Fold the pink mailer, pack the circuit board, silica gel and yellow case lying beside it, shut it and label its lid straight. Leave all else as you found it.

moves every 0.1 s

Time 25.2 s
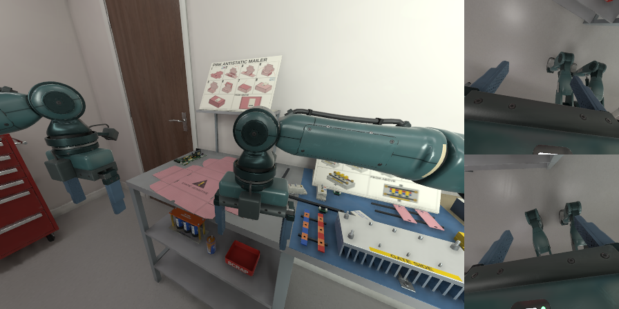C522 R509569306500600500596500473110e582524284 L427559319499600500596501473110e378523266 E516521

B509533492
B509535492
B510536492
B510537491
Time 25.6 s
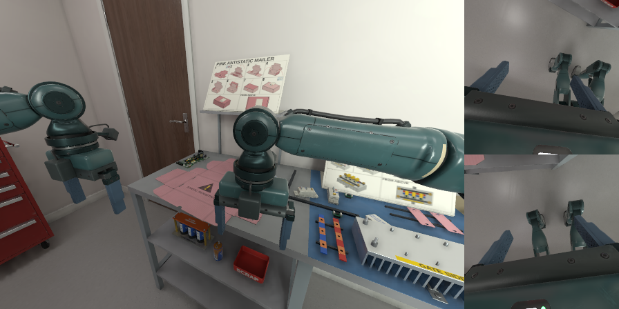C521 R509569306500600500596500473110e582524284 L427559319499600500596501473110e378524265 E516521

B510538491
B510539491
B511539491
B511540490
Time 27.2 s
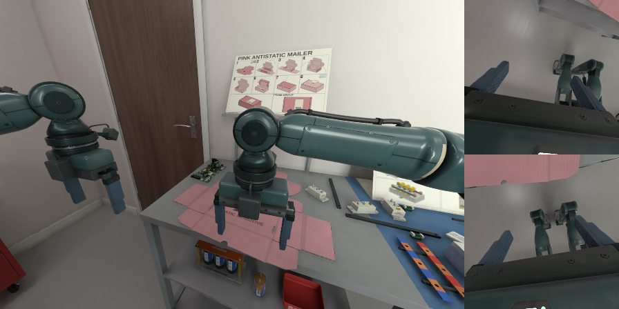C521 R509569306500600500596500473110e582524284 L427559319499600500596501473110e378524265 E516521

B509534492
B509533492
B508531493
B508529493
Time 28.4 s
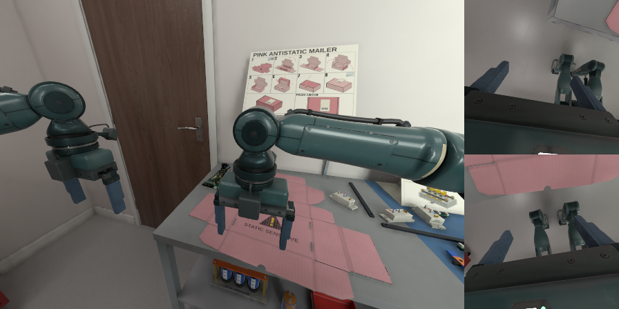C522 R509569306500600500596500473110e581524284 L427559319499600500596501473110e377524266 E516521

B503511497
B502509498
B502506498
B501504499
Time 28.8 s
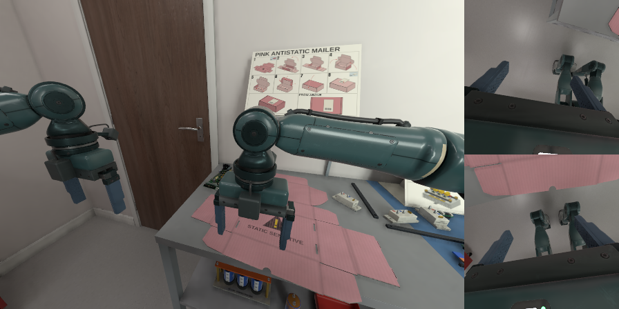C521 R509569306500600500596500473110e581524285 L427559319499600500596501473110e377524267 E516521

hold
hold
hold
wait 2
E493509
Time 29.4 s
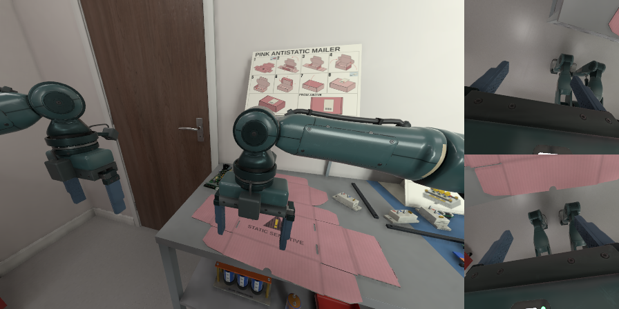C522 R509569306500600500596500473110e581524285 L427559319499600500596501473110e376523267 E516521

E476532
E454560
E441578
E444574
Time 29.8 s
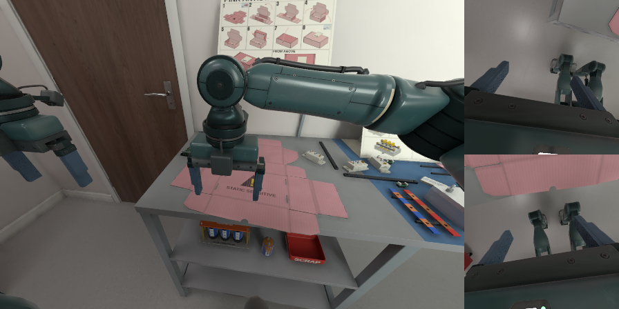C535 R495563307500600500600500491110e569518299 L411554305499600500600501491110e371518244 E506535

E462549
hold
hold
hold
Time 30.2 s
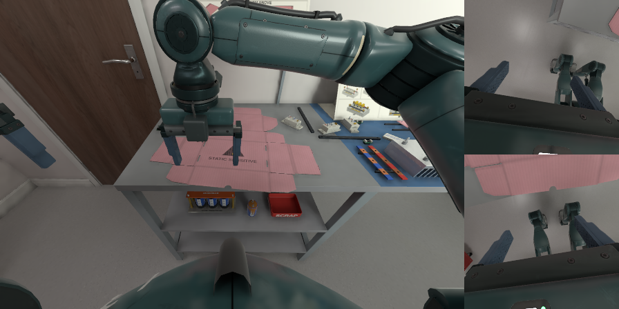C542 R487561307500600500600500501110e561515306 L404551297499600500600501501110e370515232 E500542

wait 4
R499500501500500501500
R498500503500499502500
R496500506501497505500
R493500508501496507500
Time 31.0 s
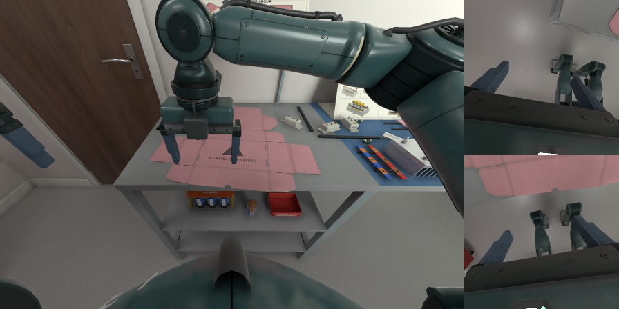C542 R486561308497600500600503503110e562516307 L404551297499600500600501501110e370515232 E500542

R491500511502494510500
R490499515503493512500
R490498519504492514500e514509501
R488497523506491516500
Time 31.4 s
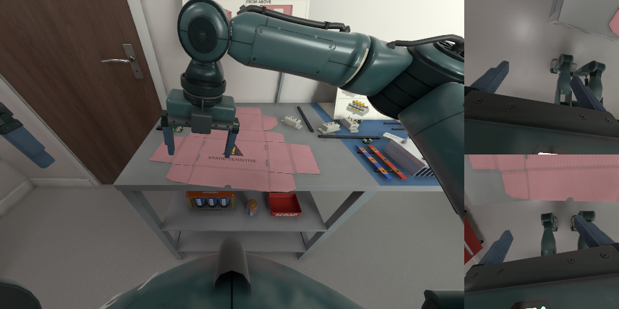C542 R481560314480598503597520514110e566520308 L404551297499600500600501501110e370515232 E500542

R488494527508491518500
R489492530511490519500
R492489535514489519500
R495486539518489520500e524519498
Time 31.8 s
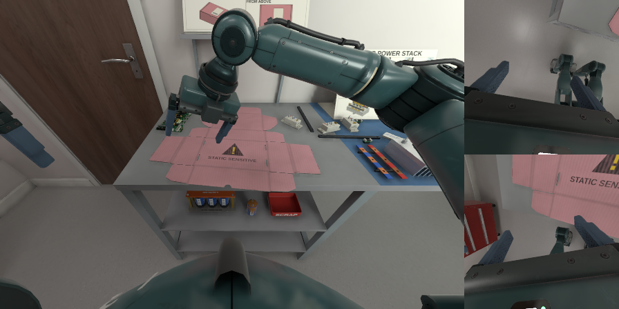C542 R477557327453587512585542533110e574528308 L404551297499600500600501501110e370515232 E500542

R499484543521490520500e526519496
R505481546525491519500
R512479549529492517500
R521476550534494515500
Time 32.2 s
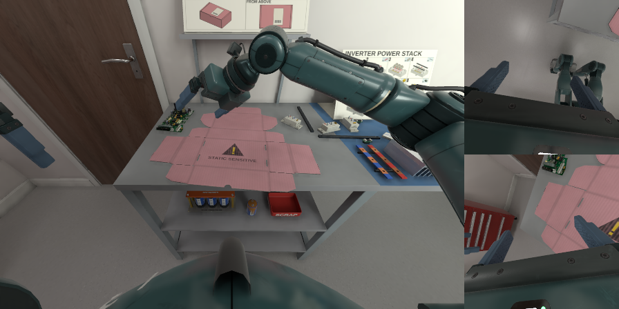C542 R478549347428563530565546560110e585537306 L404551297499600500600501501110e370515232 E500542

R529475550538496512500
R538474548541499509500
R546473544544501506500
R553472538547504501500e530523479
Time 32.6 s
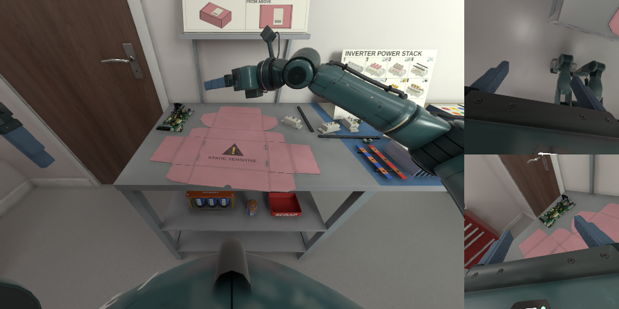C542 R494538367420525554558512580110e598547299 L404551297499600500600501501110e370515232 E500542

R558472531551507495500e529521477
R558470521555509489500e526517477
R550466509559510483500e522511479
R531463495562509476500
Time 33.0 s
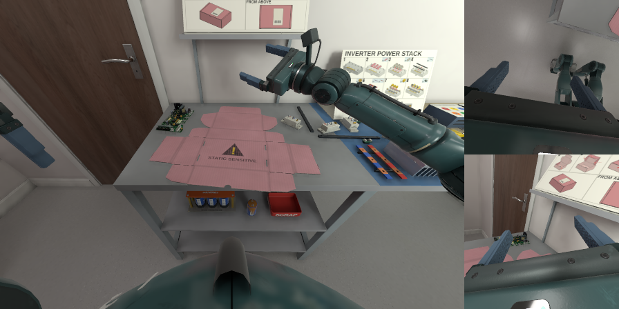C542 R517525377428485567563445555110e610553290 L404551297499600500600501501110e370515232 E500542

R509465482562507472500
R492470473560505470500
R482478467558503470500
R477487463558501469500e500483503
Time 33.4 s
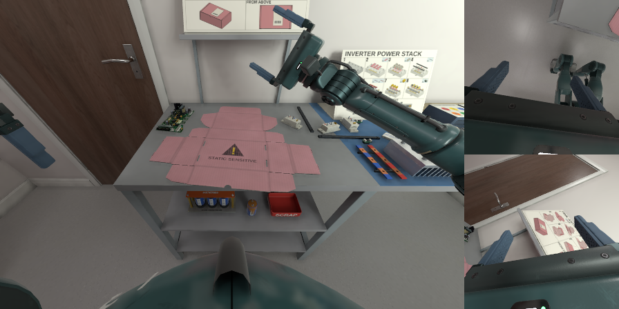C542 R516512366420463547530407478110e612552288 L404551297499600500600501501110e370515232 E500542

R474499461557499469500e500481503
R476510462556497469500e499485502
R478521463554494469500
R482531466553492469500
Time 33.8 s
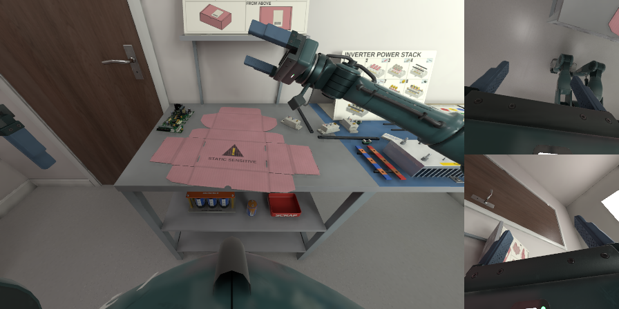C542 R507516350404476516498450413110e611546290 L404552297499600500600501501110e370516232 E500542

R487540472550491469500
R494544478547489469500
R502547484545487469500
R510549491542486469500
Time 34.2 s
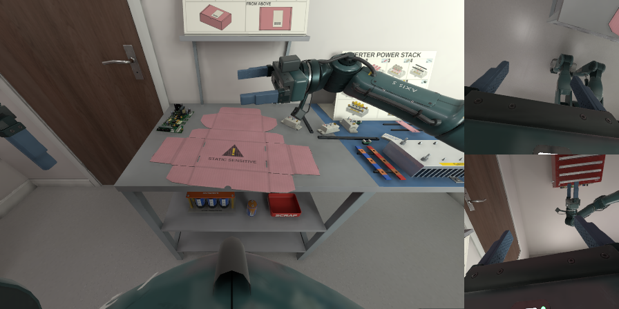C542 R504535340402517496507520402110e611540290 L404552297499600500600501501110e370516232 E500542

R518549497539485468500
R525546502535485469500
R530541507531485469500
R536537511527485469500
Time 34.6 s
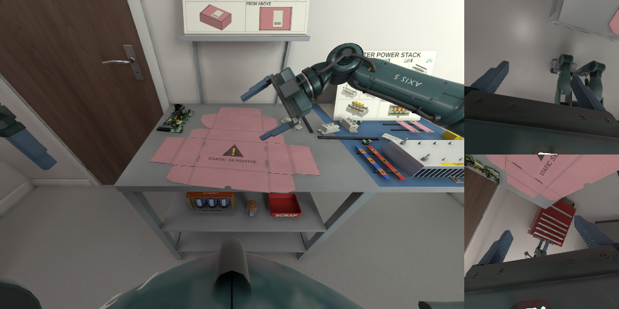C542 R514555340421561497545555430110e610535290 L404552297499600500600501501110e370516232 E500542

R539531513524486470500
R541525514521487472500
R542518515518487472500
R541513515515489473500
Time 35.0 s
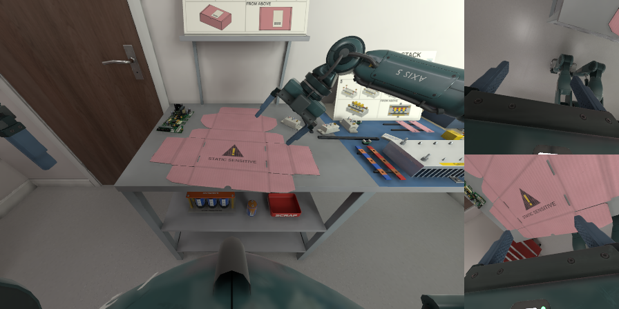C542 R531566346452587508579547460110e610530289 L404552297499600500600501501110e370516232 E500542

R539509514512490475500
R538505513510491478500
R535501511508493480500
R531499510507495482500
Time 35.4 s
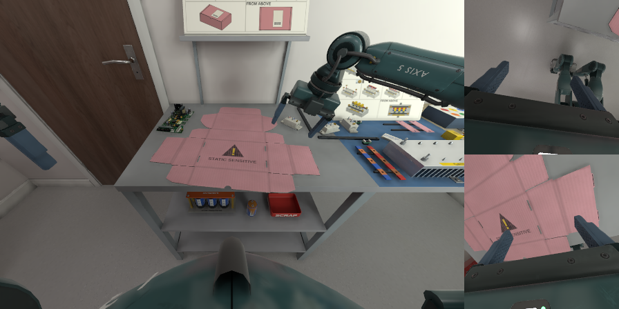C542 R548568352482597518595522478110e610526289 L404552297499600500600501501110e370516232 E500542

R526497508505496484500
R522497506504496487500
R518496505503497490500
R513497504502498492500
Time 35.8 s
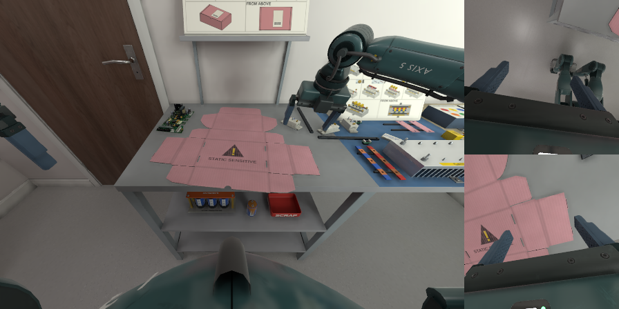C542 R557567355499597524599504485110e610524288 L404552297499600500600501501110e370516232 E500542

R508498503501499495500
R504499501
hold
hold
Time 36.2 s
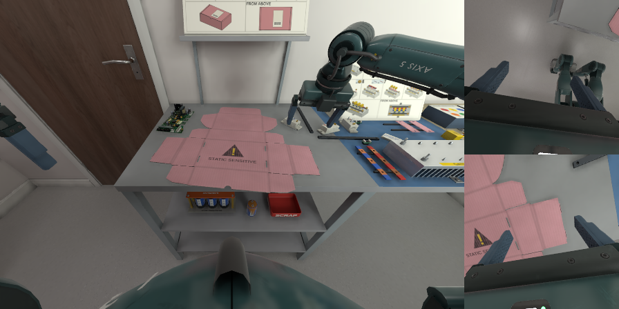C542 R560566356503597525599500486110e610523288 L404552297499600500600501501110e370516232 E500542

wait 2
L499501502501500500500
L497503505503500500500
L495504509505500500500
L494506513506499500500e498506499
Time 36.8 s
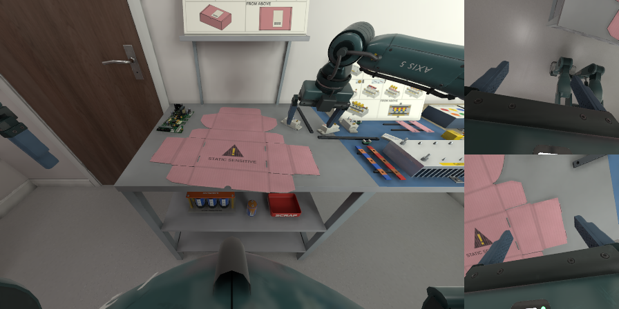C542 R560566356503597525599500486110e610523288 L403553298499600503600500501110e369518232 E500542

L492507516508499500500e498507498
L490508520510500501500e496513499
L489509524512500501500e495517500
L489510528514501502500e496518502
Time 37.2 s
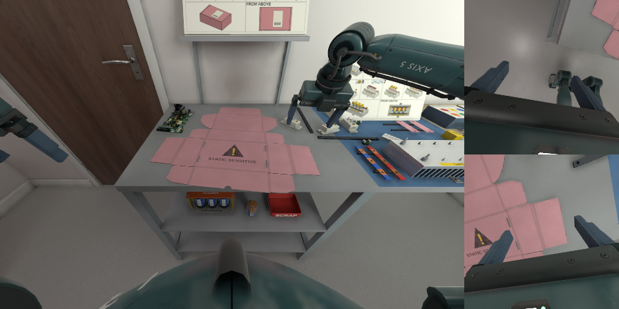C542 R560566356503597525599500486110e610523288 L399557307499598518600501502110e368523232 E500542

L489510532516502502500e496521502
L490509535517502503500e496522504
L491507538518503504500e496524506
L494505542520505505500e497526510
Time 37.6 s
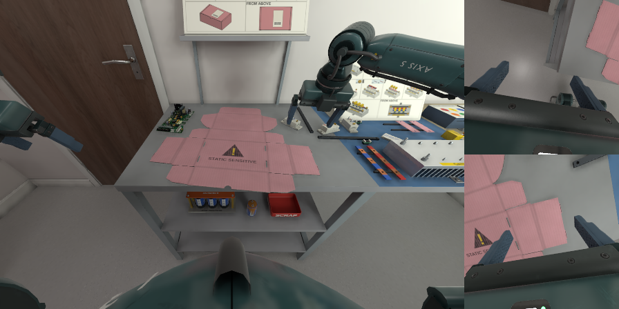C542 R560566356503597525599500486110e610523288 L394560322496591541600505499110e366532234 E500542

L498503545521507506500e498527512
L504499548522508507500e499527515
Re500497500 L510494550524510509500e501526518
L518489551526513511500e503524521
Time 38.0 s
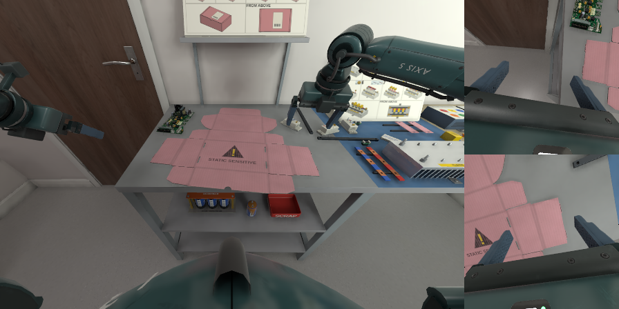C542 R560567356503597525599500486110e610523288 L395561342495572569598516490110e366545241 E500542

L527482549527515513500e505522524
L535473548528517516500e507519528
L543465545530520520500e509517530
L549458540533522525500e511512531
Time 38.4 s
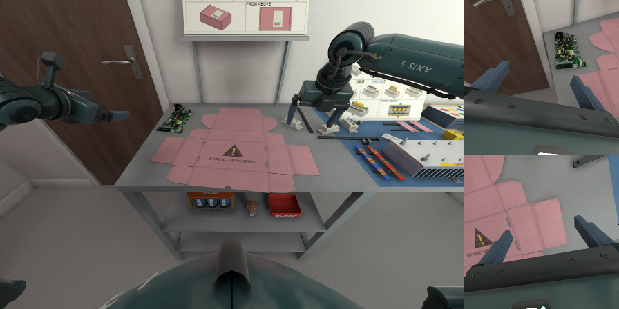C542 R560566356503597525599500486110e610523288 L409550362502538592587545479110e369553252 E500542

L555451533535523530500e511508530
L561446524538523537500e512504530
L564447514540522543500e513500530
L567451505543520549500e513498528
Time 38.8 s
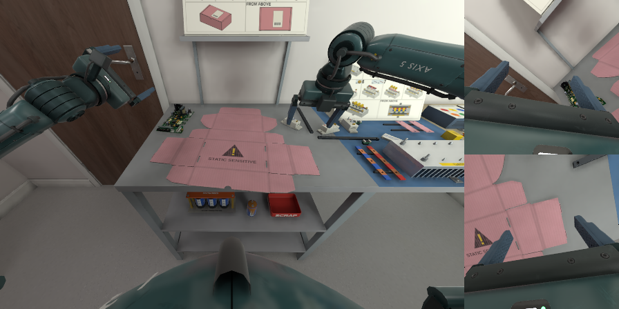C542 R560566356503597525599500486110e610523288 L433528373527493596544589494110e374555266 E500542

L568460496545518552500e513496526
L567473488546516554500
L565488483547514554500
L562501480548514555500
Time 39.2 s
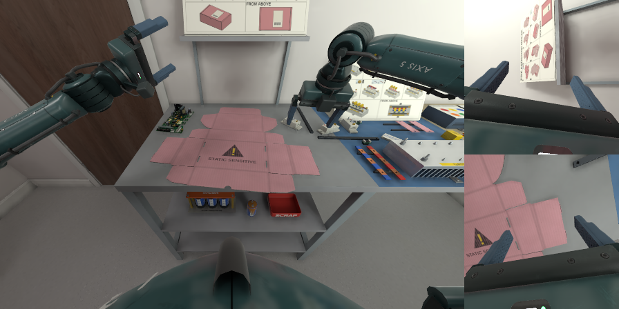C542 R560566355503597525599500486110e610523288 L462516369564471571476580554110e380552276 E500542

L557516479547514554500
L549529480546515553500
L539541482544516552500e513484517
L528548486543518551500e512480515
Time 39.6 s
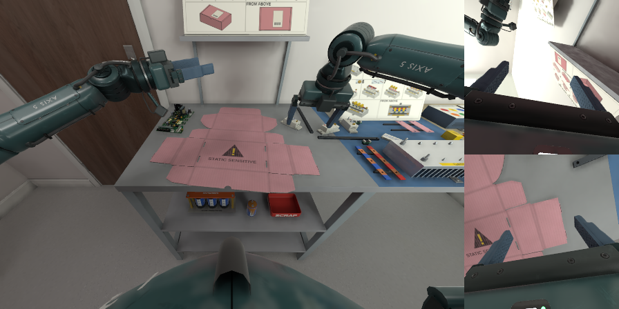C542 R560567355503597525599500486110e610523288 L484527361591497541459497591110e385547285 E500542

L515552490539520549500e513480514
L503555495536521548500e514481514
L491553500532521547500e513481512
L480548504528521545500e513479510
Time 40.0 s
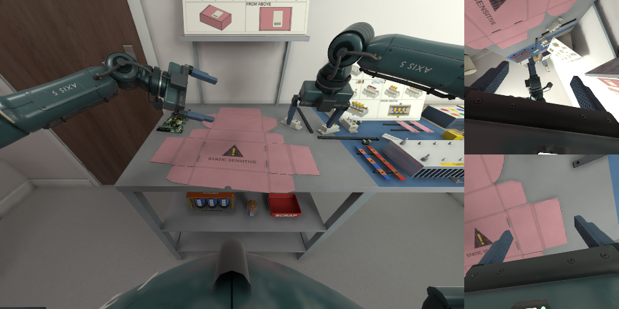C542 R560567356503597525599500486110e610523288 L487550359586545524512436576110e391539290 E500542

L471541506524521543500e512479508
L465534508519520542500e512484508
L461525510515519539500e512483507
L459518510512517536500
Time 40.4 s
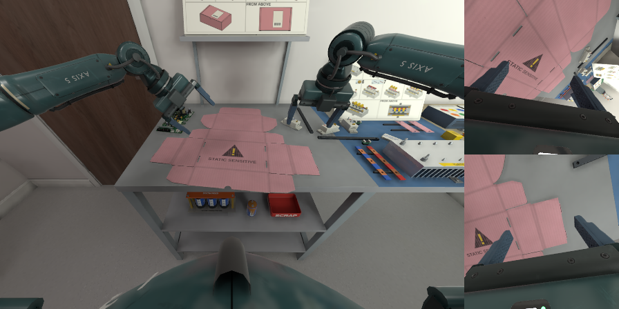C542 R560566356503597525599500486110e610523288 L473565362554581522569442543110e396531294 E500542

L458512510509515533500
L460505509506512529500
L464501507504510526500
L468497506503508522500
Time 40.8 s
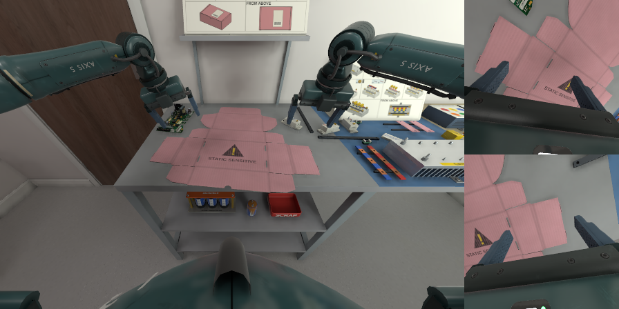C542 R560566355503597525599500486110e610523288 L456568366518595525595476522110e399524295 E500542

L474496505501506518500
L479496503500505514500
L485496502500503511500
L491497501501502507500e501500501
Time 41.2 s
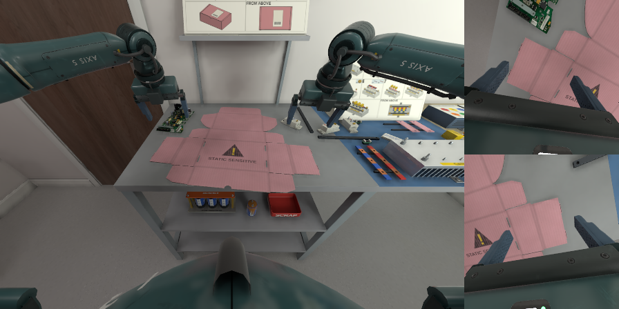C542 R560566356503597525599500486110e610523288 L447566367499597525599497514110e401521295 E500542

L496499501
hold
L500500500
hold
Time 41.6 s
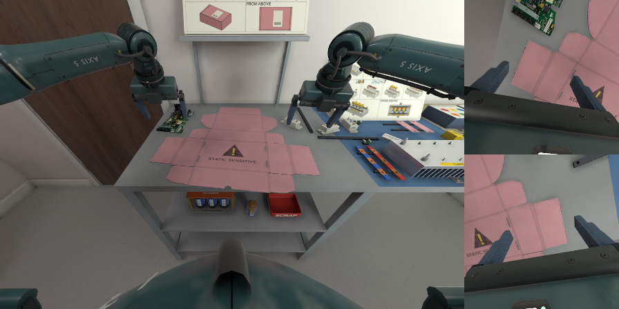C542 R560566355503597525599500486110e610523288 L446566368497597526599500513110e401522295 E500542

R500500500501500500486 L500500500500500500486
R500500503 L500500503
R501501507500500500478 L501501507500500500477
R501503510 L501503509
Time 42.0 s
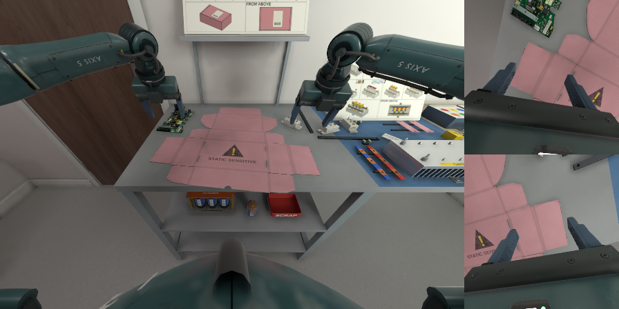C542 R560567357503597526599500486083e609523289 L446567369497597526599500513084e402522296 E500542

R501505510500500499481 L501504509500500500481
R501505509 L501505509
R501506509500500500481 L501506510500500500481
R501508509 L501508509
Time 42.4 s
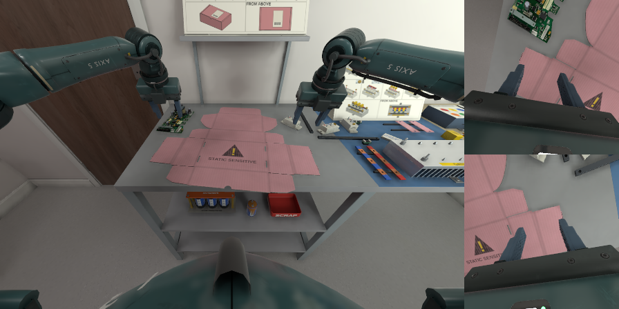C542 R560569361504597525599500486056e607524291 L446569373497597526599500514056e405523298 E500542

R501510509500500500482 L501509509500500500481
R501510509 L501510508
R501511508501500500481 L501511508500500501481
R501512508 L501512508
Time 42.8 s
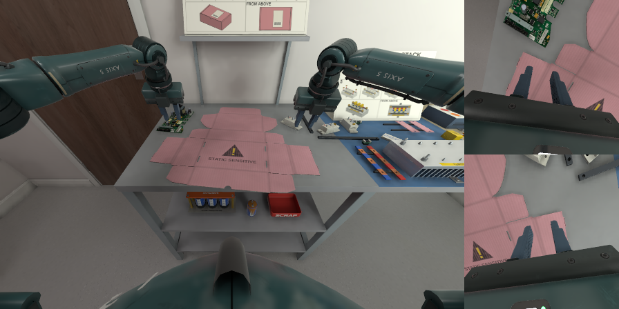C542 R561574365504596526599500486029e606526292 L447574377496597525599501514028e408525300 E500542

R502512508500500500481 L501512508500500500481
R501512508 L500512508
R501513507500500500481 L501513507500500500481
R501514507 L501514507
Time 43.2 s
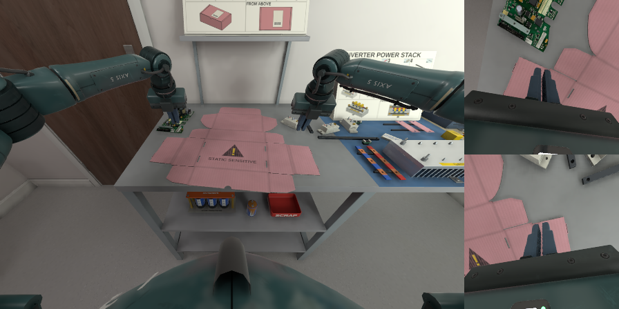C542 R561579368504597526599500486001e604528294 L447579380496597525599500514000e410528302 E500542

R501514507 L501513507
R500515507 L500515506
R501517507 L501517506
R501520506 L501520506
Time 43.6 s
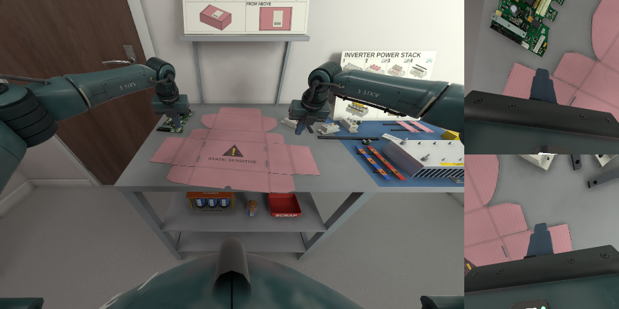C542 R561586371504597526599500485000e603531296 L447586383496597525599500514000e413531304 E500542

R501521505 L501522506
R500517504 L500516504
R500508502 L500508502
hold
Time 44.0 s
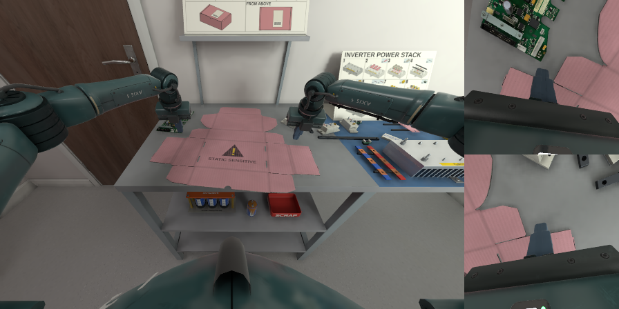C542 R561592373504597526599500486000e602534297 L447592384496597525599500514000e414535305 E500542

hold
R500501501 L500501500
R499509503 L498508504
R497517506 L497516507
R498517505 L498517505
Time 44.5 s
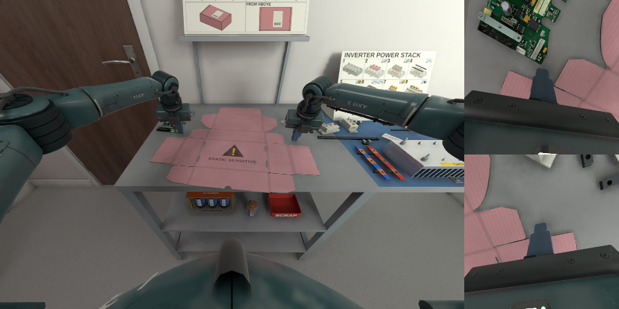C542 R561595374504597526599500485000e601536298 L447595386496597525599500514000e415537305 E500542

R499511502 L499511502
R500506500 L500506500
R500507500 L500506500
L500507500
